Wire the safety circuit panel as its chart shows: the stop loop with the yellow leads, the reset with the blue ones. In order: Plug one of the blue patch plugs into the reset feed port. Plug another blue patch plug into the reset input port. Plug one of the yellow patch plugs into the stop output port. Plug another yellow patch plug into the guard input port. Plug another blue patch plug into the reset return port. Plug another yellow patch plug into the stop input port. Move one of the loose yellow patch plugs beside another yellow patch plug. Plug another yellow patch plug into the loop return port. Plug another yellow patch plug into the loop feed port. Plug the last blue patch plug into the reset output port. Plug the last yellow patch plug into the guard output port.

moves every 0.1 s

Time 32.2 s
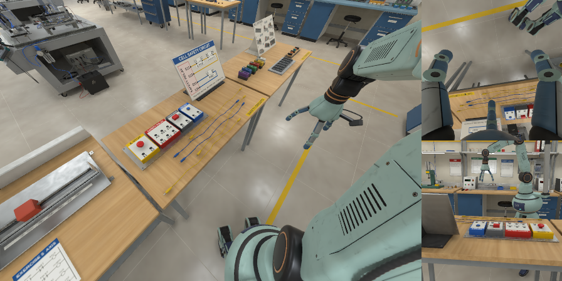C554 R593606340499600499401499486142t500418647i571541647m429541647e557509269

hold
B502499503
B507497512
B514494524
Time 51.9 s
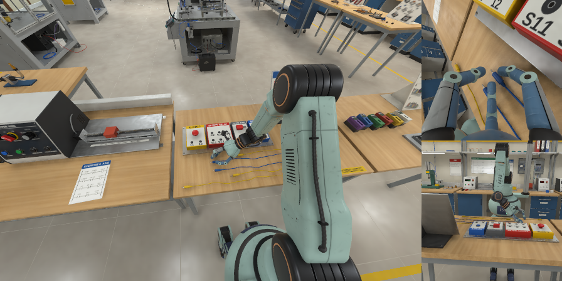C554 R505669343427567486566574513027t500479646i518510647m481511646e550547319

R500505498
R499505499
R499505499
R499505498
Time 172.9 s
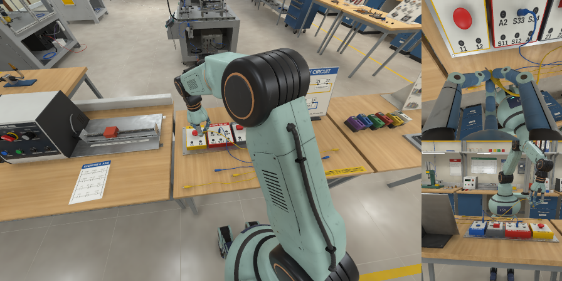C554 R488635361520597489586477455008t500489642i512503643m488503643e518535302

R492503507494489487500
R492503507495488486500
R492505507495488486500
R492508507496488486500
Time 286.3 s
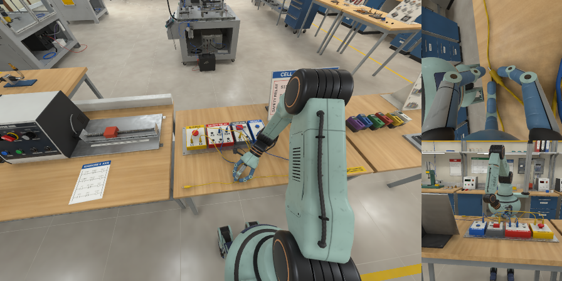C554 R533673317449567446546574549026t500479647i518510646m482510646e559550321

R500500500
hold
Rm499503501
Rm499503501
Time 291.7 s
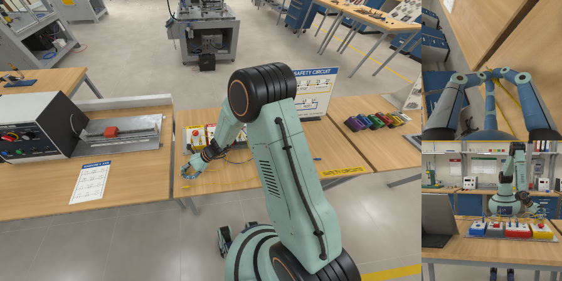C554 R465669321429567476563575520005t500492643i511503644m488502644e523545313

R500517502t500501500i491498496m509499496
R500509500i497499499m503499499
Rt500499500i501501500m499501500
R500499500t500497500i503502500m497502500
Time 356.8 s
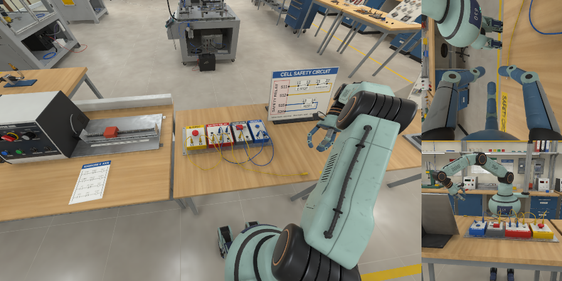C554 R620634339459566437537575555030t500477646i520511647m480511647e597561314

R490499506500519501500t500498500i502501500m498501500
R489499506500520501500
R489500507500520501500t500498500i502501500m498501500
R488499508500519501500
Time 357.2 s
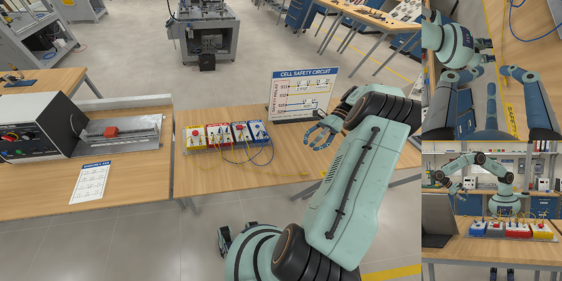C554 R614634343442565451550576542034t500475646i522512647m478512647e600560312

R488499509500519500500t500498500i502501500m498501500
R488499510500520500500m499501500
R487499511500519501500t500498500i502501500m498501500
R487498511501519501500i501501500
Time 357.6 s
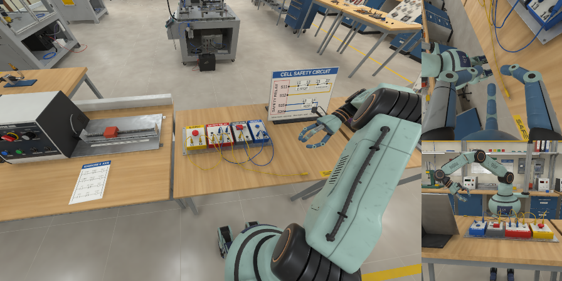C554 R608634348431565469560576526038t500473646i524513647m477513647e600556309

R486499512501520501500t500498501i502501500m498501500
R487499512500519501500
R487499513500519501500t500497500i502501500m498501500
R486499512500519500500
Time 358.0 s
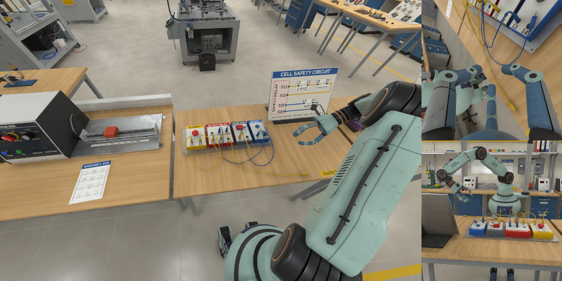C554 R602633354424564490564577508042t500471647i525514647m475514647e599550306

R485498512500520500500t500498500i502501500m498501500
R486498512501519500500m499501500
R486499512501519501500t500498500i502501500m498501500
R486499512501519501500m499501500
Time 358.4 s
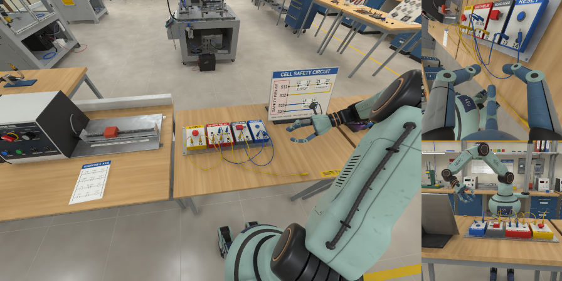C554 R596633360424564513563577489047t500469647i527515647m473515647e595542302

R486498512500519500500t500498500i502501500m498501500
R486498512500519500500
R485499513501519501500t500498500i502501500m498501500
R485499512501519501500i501501500
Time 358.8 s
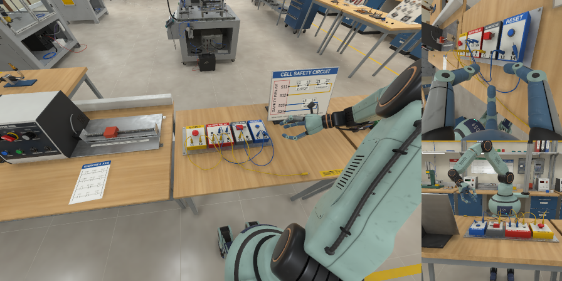C554 R589632366430563534556578472051t500467647i529516647m471516647e590535299

R486501512500520500500t500498500i501501500m498501500
R488505514500519499500i501501500
R490512517500519499500t500499500m499501500
R495523520500519499500t500499500i501501500
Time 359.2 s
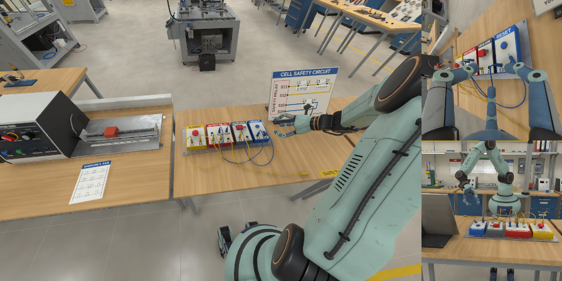C554 R585636373443564552547577457054t500465647i530517647m470517647e584531297

R499532522499518499500
R503535521498515498500
R505533518498511498500
R505526514499508498500
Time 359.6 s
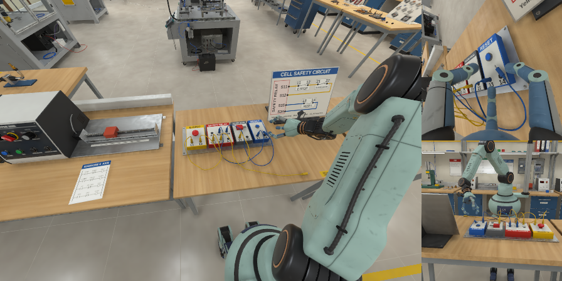C554 R587650382455566560538575446055t500465647i531518647m470518647e584537304

R504519509499505499500
R502510505500503499500
hold
hold
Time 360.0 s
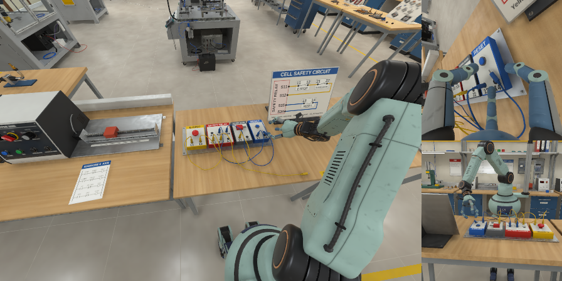C554 R587654384459567562537574444055t500465647i531518647m470518647e584540307

hold
R499501500t500512500i489494500m511494500
R498502500500502500500
R496503499500504500500t500512500i490494500m510494500
R496504499500504500500t500504499i495497498m506496498
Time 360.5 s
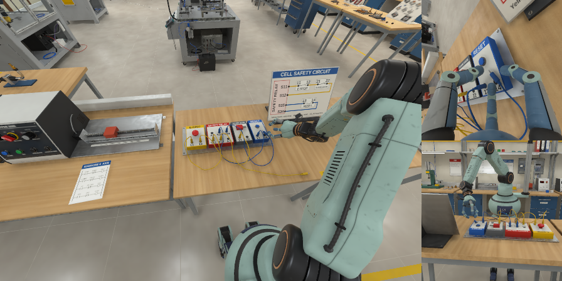C554 R587655384460567563536574443033t500476647i521513647m479512647e583540307

R496504500500503500500t500502500i497498500m502498500
R496504501t500501500i499499500
R495504500
R496504500
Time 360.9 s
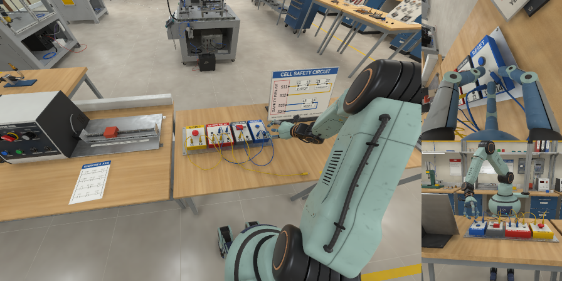C554 R585657384462567564534574443028t500478647i519511647m481510647e582540308

R496504500
R496504500
R496504500
R497504500
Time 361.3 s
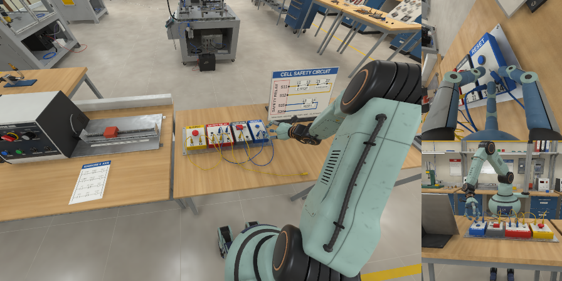C554 R583658384462567564534574442028t500478647i519511647m481510647e582541309

R497504500
R497505500
R496505500
R496505500
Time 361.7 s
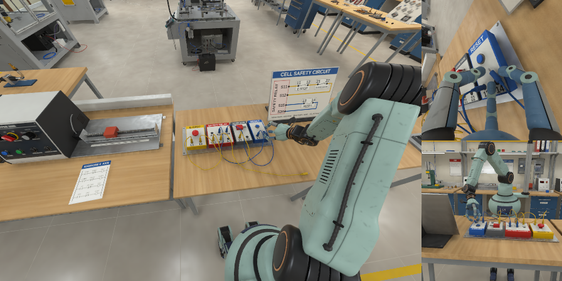C554 R582660384462567564534574442028t500478647i519511647m481510647e582542310

R497504500
R497504500
R497504501
R497504501
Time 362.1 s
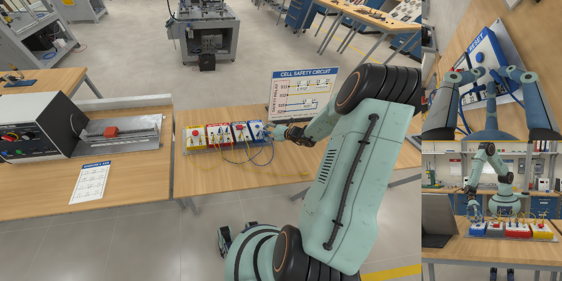C554 R580662384462567564534574442027t500478647i519511647m481510647e581543311

R497505500m500501500
R501500500m500502500
hold
Rm499503500
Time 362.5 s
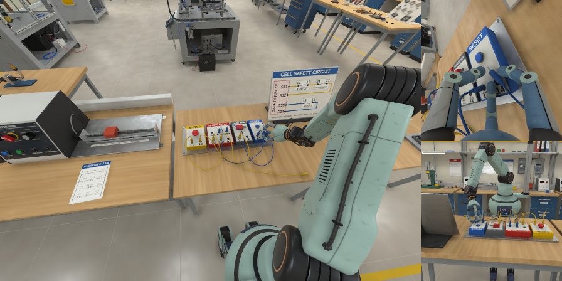C554 R580662384462567564534574442026t500478647i519510646m482510646e581543311

hold
Ri500501500
Rm499502501
Rt500501499i498500499m500501500
R500503500t500505498i494497498m505498498
R500506500t500508497i490495496m509495496
R500507500t500509497i488494495m512494495
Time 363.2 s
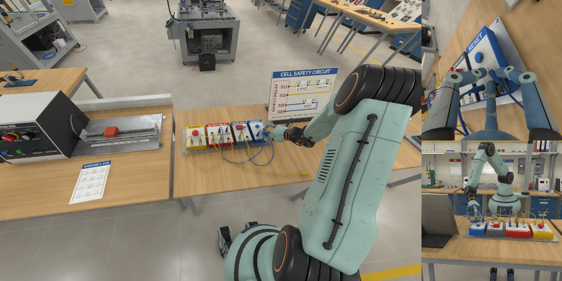C554 R580663384462567564534574443017t500483645i514507644m485507644e582544311

R500506500t500504499i494498498m506498499
R499505500t500504498i493498497m507499497
Ri493499497m507500497
Ri492500497
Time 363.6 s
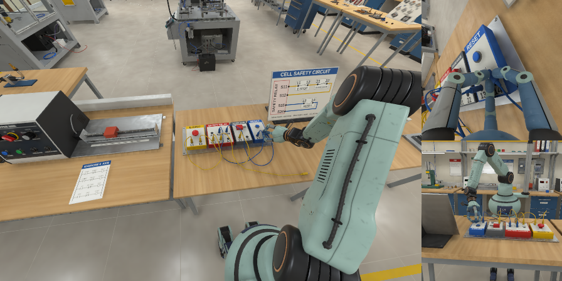C554 R580664384462567564534575443009t500488643i512502643m488502642e582545312

hold
hold
R500501501
R500495501i492501497
R500489501m507501498
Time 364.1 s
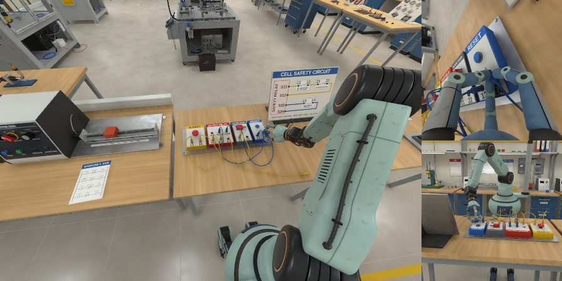C554 R580663384462567564534574442008t500489642i512504643m488503643e582544311

R500486500i493499497
R500486500
R500486500
R500488500
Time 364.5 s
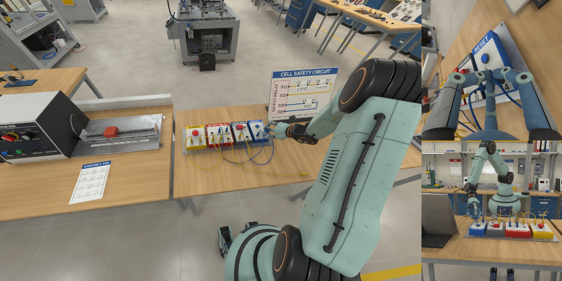C554 R580657384462567564534574443008t500489642i512504643m488504643e580540308

R500493500
hold
hold
R500498500497499499500
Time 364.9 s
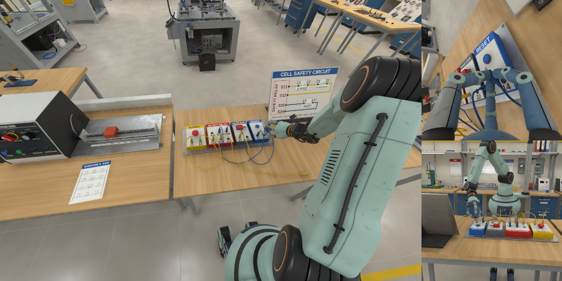C554 R580656384462567564534574442008t500489642i512504643m488504643e580539308

R500496500493499496500
R501495501490498494500
R501494502488498493500
R501494502487498492500
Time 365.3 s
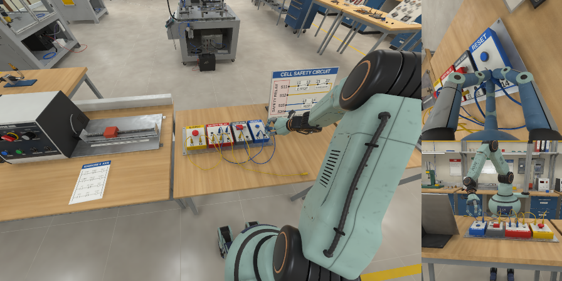C554 R581654384467579551542561433008t500489642i512504643m488504643e576536306

R501493501487497491500
R501493501487497491500
R502493502487498491500
R501494502487498491500
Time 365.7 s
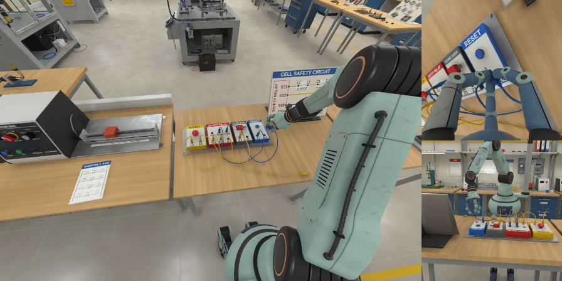C554 R581651384476591534552541425008t500489642i512504643m488504643e572534306

R501495501487497491500
R500496501487496490500
R500497501487497490500
R500498501487497490500
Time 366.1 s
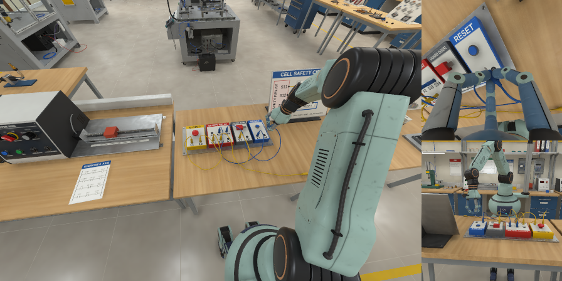C554 R582650384489598515560519422008t500489642i512504643m488504643e568535308

R499498501487496490500
R499500501488495490500
R498501501489495490500
R497502500489495490500
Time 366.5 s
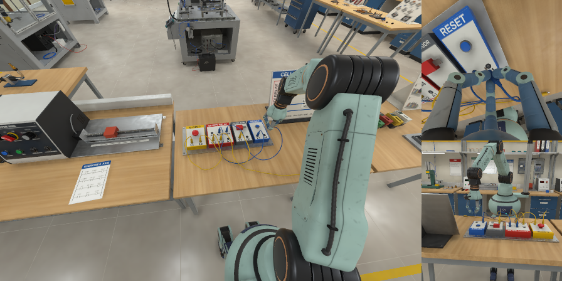C554 R582650384503600497566496425008t500489642i512504643m488504643e564540313

R497502500489494490500
R496503501489494490500
R496504501489494490500
R496505500490493489500
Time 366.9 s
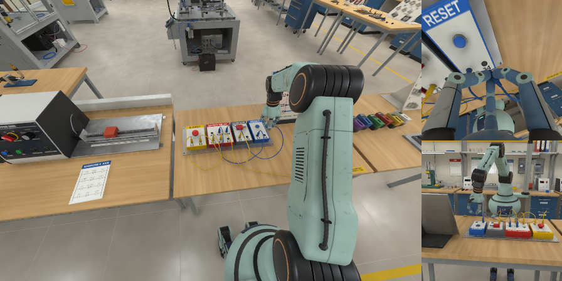C554 R581651383519597482571474434008t500489642i512504643m488504643e560547319

R496505500491493489500
R495505500491493489500
R495505500491493489500
R495506500491493488500
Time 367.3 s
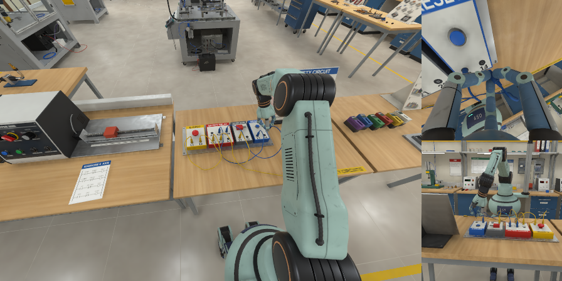C554 R580653383537589473571454447008t500489642i512504643m488504643e554554324

R496506500491493488500
R496506499492493489500
R496505499493494490500
R497504500495495491500
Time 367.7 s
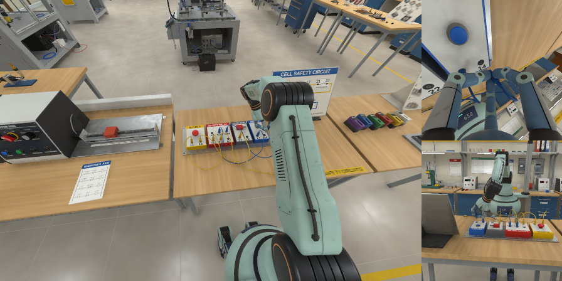C554 R578655383553578467567438459008t500489642i512504643m488504643e548562327

R497503500497496493500
hold
R500501500499500499500
hold
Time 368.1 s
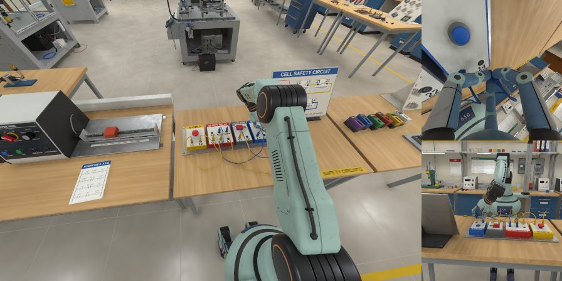C554 R578656383557575467565434462008t500489642i512504643m488504643e546564328

hold
R498504500499500498500
R497507501499500497500
R498508502499500498500
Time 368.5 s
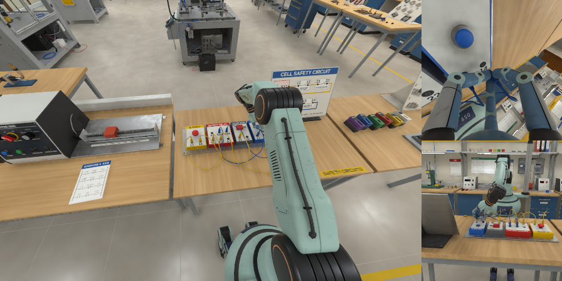C554 R578657383559573466563432463008t500489642i512504643m488504643e545567329

R500506502
R501504499
R501503497
R501502497
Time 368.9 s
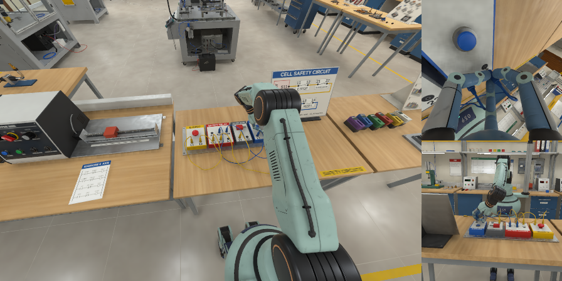C554 R578659382559573466563432463008t500489642i512504643m488504643e545568330

R502502498t500502500i491498497m509498497
R501502499
R500502499t500502500m509498496
R500503500t500503500i490497496m510497496
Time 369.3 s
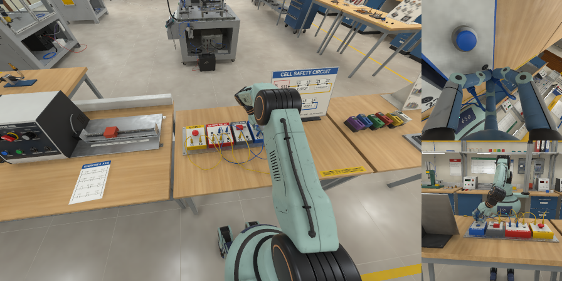C554 R578660382559573466563432463007t500491642i511504644m488504644e546568330

hold
R500502500
Rt500503499i490497495m511496495
Ri489496495
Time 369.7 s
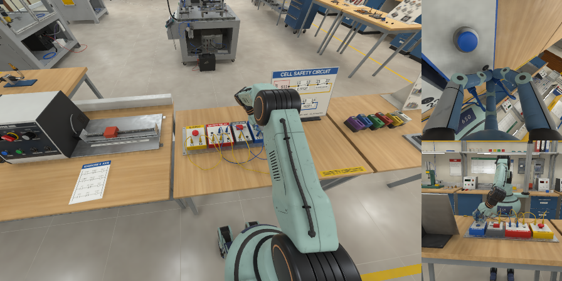C554 R578660382559573466563432463005t500492643i511504644m488504644e545568330

hold
Rt500503499m511496495
Rt500505497i486494492m515494492
Rt500505498i485494492
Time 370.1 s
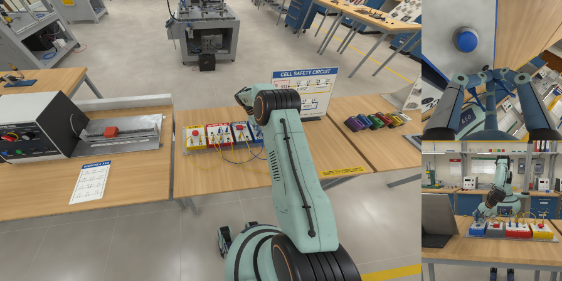C554 R578660382559573466563432463003t500494642i510503644m489503644e545568330

R499502501m515494492
R498504502t500505498
R498507501t500505497i485493491m516494491
R498509501
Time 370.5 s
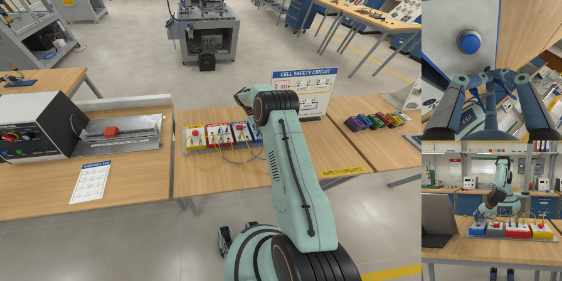C554 R577661383559573466563431463002t500495642i510504645m489504645e545570330

R499509501i484493491
Rt500504498m516493491
hold
hold
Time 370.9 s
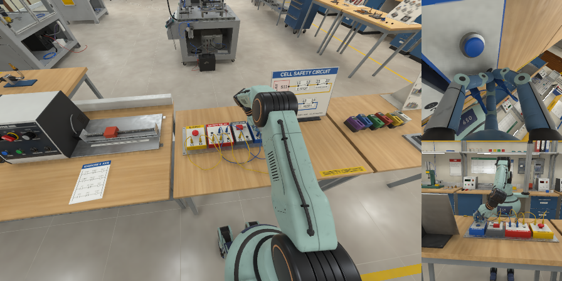C554 R577663383560573466563431463002t500496642i510504645m489504645e545571331

Rt500504498
hold
R500500500
hold
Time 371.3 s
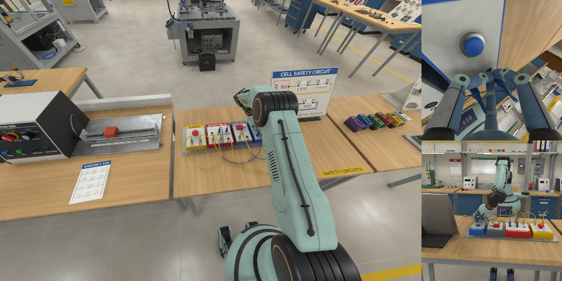C554 R577662383559573466563431463001t500496642i510504645m489503645e545571331

Rt500505498
Ri484493490
Rt500505497m517493491
Rt500505497
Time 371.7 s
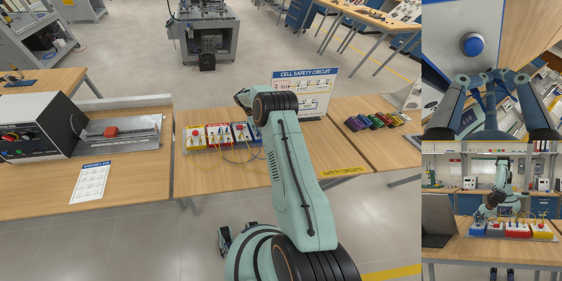C554 R577662383559573466563432463001t500496642i510503645m489503645e545571331

Ri483492490
R500503501m517493490
R499506502
hold
